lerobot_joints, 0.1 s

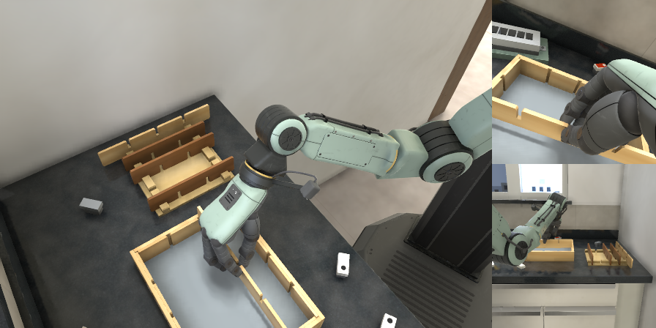R joints 45 34 83 25 -83 -10, 645 -383 963, 14 25 -96, 91 -41 3, 0, tips 20 46 149, 31 64 150, 8 66 149, -14 52 67. Torso joints 658. Camera 919 -172 1697, -50 -36 -79, -59 81 1
{"j1.pos": 44.5, "j2.pos": 33.7, "j3.pos": 82.8, "j4.pos": 25.5, "j5.pos": -83.2, "j6.pos": -10.2, "grip.pos": 0, "thumb_x.pos": 19.6, "thumb_y.pos": 46.2, "thumb_z.pos": 149.0, "index_x.pos": 30.8, "index_y.pos": 64.1, "index_z.pos": 150.5, "middle_x.pos": 8.5, "middle_y.pos": 66.2, "middle_z.pos": 149.5, "ring_x.pos": -13.5, "ring_y.pos": 51.5, "ring_z.pos": 67.5, "t1.pos": 657.9}

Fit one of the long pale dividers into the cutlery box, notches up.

{"j1.pos": 44.6, "j2.pos": 33.5, "j3.pos": 81.3, "j4.pos": 26.1, "j5.pos": -82.0, "j6.pos": -10.6, "grip.pos": 0, "thumb_x.pos": 24.6, "thumb_y.pos": 72.2, "thumb_z.pos": 139.0, "index_x.pos": 26.8, "index_y.pos": 48.1, "index_z.pos": 143.5, "middle_x.pos": 7.5, "middle_y.pos": 55.2, "middle_z.pos": 144.5, "ring_x.pos": -13.5, "ring_y.pos": 51.6, "ring_z.pos": 67.5, "t1.pos": 657.9}
